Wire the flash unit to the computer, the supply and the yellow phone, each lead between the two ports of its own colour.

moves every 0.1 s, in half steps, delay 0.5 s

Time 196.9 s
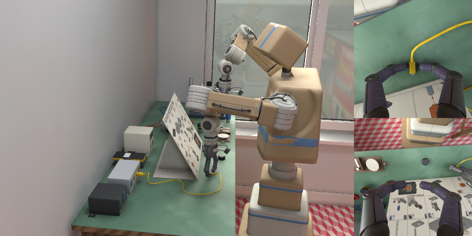C519 R556648688500600500477500403025t500479630i500521630e582560734 L540696632506600497457499410024t500521630i500480630e523599591

L502502499
L502498499
hold
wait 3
Li500500501
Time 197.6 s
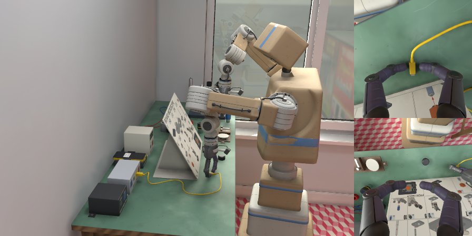C519 R556648688500600500477500403025t500479630i500521630e582560734 L540697632506600497457499410024t500521630i500480630e523599591

Lt500498500
Lt500494500i500504500
Lt500495500i500505500
Lt500496500
Lt500498500i500505500
Lt500498500i500505500
Lt500497500
Lt500497500i500505500
Lt500496500i500500501
Lt500497497i500508496
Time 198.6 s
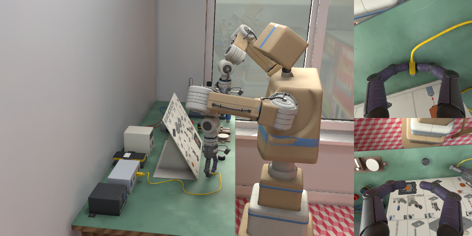C519 R556648688500600500477500403025t500479630i500521630e582560734 L540697632506600497457499410015t500516630i500484630e523599591

Lt500489492i500519487
Lt500483486i500529476
L503498501t500482486i500528476
Lt500480485i500529477
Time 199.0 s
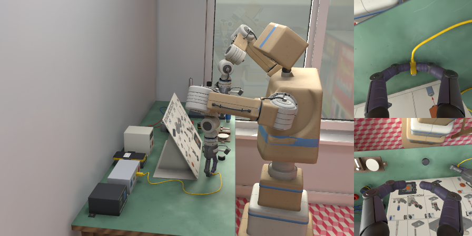C519 R556648688500600500477500403025t500479630i500521630e582560734 L540697632506600497457499410008t500513630i500488630e523599591

Li500528478
Lt500479484i500525483
Lt500479483i500524484
hold
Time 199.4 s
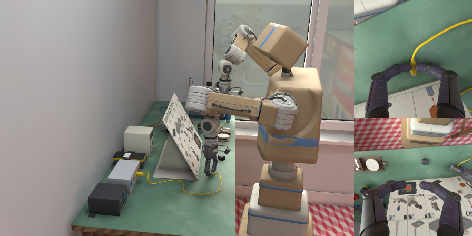C519 R556648688500600500477500403025t500479630i500521630e582560734 L540697632506600497457499410004t500512629i500490629e523599591

Lt500481485i500521487
Lt500492495i500510496
Lt500501500i500501500
Lt500503499i500498500
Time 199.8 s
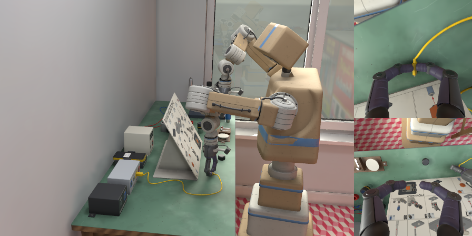C519 R556648688500600500477500403025t500479630i500521630e582560734 L540697632506600497457499410001t500512630i500494626e523599591

Lt500504499i500495500
Lt500512500i500484503
Lt500513501i500481504
Lt500513501i500486504
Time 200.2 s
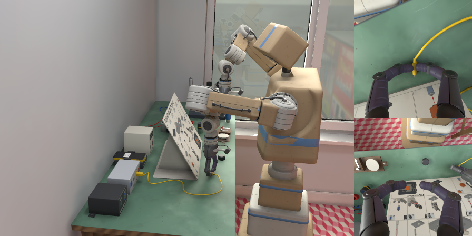C519 R556648688500600500477500403025t500479630i500521630e582560734 L540697632506600497457499410002t500512631i500494626e523599591

Lt500509501i500494502
hold
Lt500503500
Lt500501500
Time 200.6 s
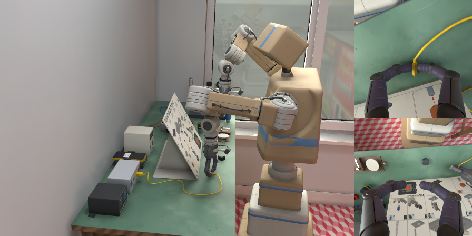C519 R556648688500600500477500403025t500479630i500521630e582560734 L540697632506600497457499410012t500517630i500489627e523599591

Lt500503501i500501500
Lt500491497i500515494
Lt500483493i500525487
Lt500482492i500523487
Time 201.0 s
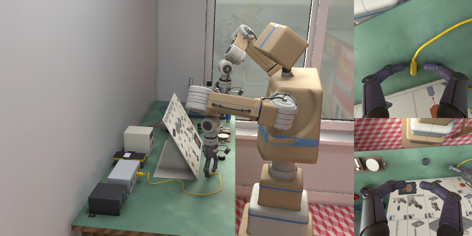C519 R556648688500600500477500403025t500479630i500521630e582560734 L540697632506600497457499410037t500529630i500476630e523599591

Lt500501503i500489505
Lt500508506i500480510
Lt500510506
L502498499
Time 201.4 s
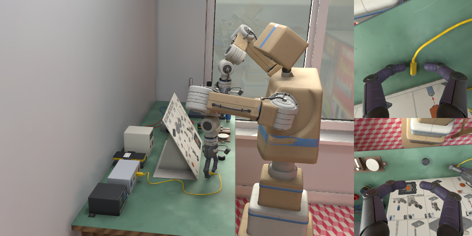C519 R556648688500600500477500403025t500479630i500521630e582560734 L540697632506600497457499410028t500527629i500482628e523599591

L502496499t500502501i500497501
L502486499
L502474499
L502460499502500499500
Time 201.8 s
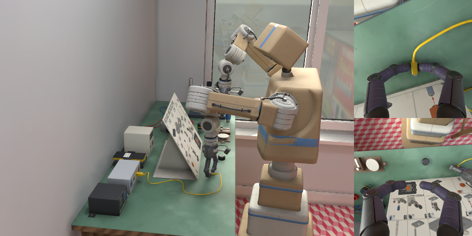C519 R556648688500600500477500403025t500479630i500521630e582560734 L540697632506600497457499410023t500522629i500482629e523599591

L502450499
L502456499
L503468501
L503484501
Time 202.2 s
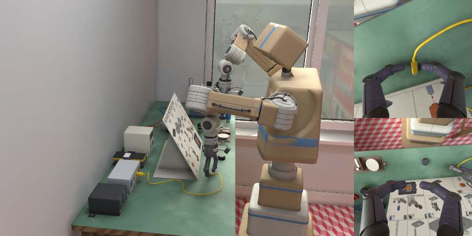C519 R556648688500600500477500403025t500479630i500521630e582560734 L540696632506600497457499410032t500525630i500476630e523599591

hold
hold
L502498499
hold
